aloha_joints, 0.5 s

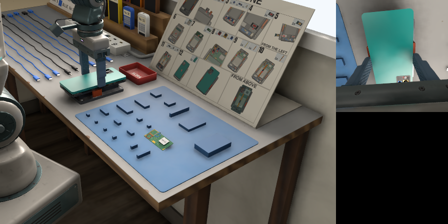R joints 19 0 22 131 0 49 22, 384 21 43, 0 0 -100, 31 95 0, 75. Torso joints 389. Camera -329 -668 509, 73 46 -50, 55 -84 3
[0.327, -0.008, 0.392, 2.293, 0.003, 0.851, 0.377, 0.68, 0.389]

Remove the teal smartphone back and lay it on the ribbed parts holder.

[0.353, -0.038, 0.359, 2.279, 0.016, 0.895, 0.310, 0.59, 0.389]
